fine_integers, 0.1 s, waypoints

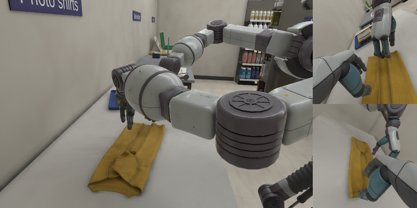R 709 -138 79, 1 -1 -100, 55 84 0, 52, tips 21 22 153, 30 94 154, 6 94 154. L 824 -16 99, 0 0 -100, -38 93 0, 52, tips 21 -22 153, 30 -94 154, 6 -94 154. Base. Camera 643 790 494, 7 -93 -36, -100 -9 3
70886,-13841,7942,8947,30032,-111,5156,2106,2182,15310,3028,9368,15446,572,9389,15411,82350,-1626,9891,-6031,30799,-5,5230,2136,-2163,15300,2990,-9424,15450,572,-9441,15446,0,0,0

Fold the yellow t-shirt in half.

70670,-13556,7718,6706,30615,-72,5168,2118,2216,15312,3024,9356,15443,574,9394,15406,82703,-5026,9340,-3839,31144,3,5185,2136,-2133,15301,2994,-9388,15408,584,-9458,15460,13,-21,-3
